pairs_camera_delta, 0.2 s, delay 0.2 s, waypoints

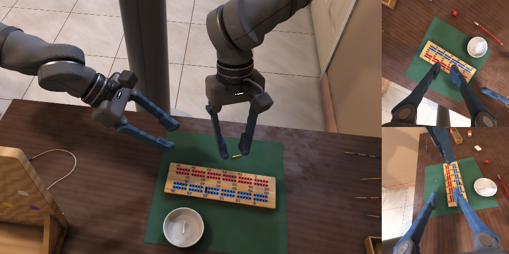R -48 17 739, 75 50 44, -15 77 -62, 40. L 87 43 701, 6 82 57, -97 17 -15, 26. Camera 715, 2 -62 -78

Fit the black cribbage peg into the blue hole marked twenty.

done
